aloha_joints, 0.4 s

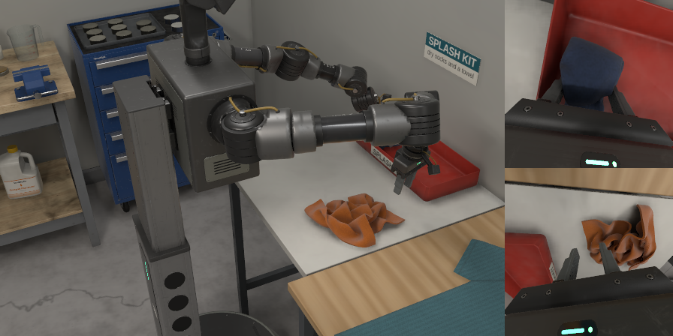R joints 95 27 -112 87 -63 13 42, 564 -201 972, -5 16 -99, -95 -31 0, 38. L joints 76 7 -111 34 -42 -6 -56, 770 198 863, 47 1 -88, 1 -100 0, 70. Torso joints 823. Base. Camera -326 -1337 1990, 29 78 -56, 92 -38 -5
[1.327, 0.116, -1.933, 0.597, -0.736, -0.105, -0.983, 0.64, 1.662, 0.475, -1.961, 1.513, -1.108, 0.228, 0.741, 0.35, 0.823, 0.000, 0.000, 0.000]

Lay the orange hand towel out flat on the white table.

[1.384, 0.188, -1.902, 0.774, -0.791, -0.179, -0.928, 0.64, 1.662, 0.475, -1.960, 1.515, -1.108, 0.227, 0.742, 0.35, 0.823, 0.000, 0.000, 0.000]
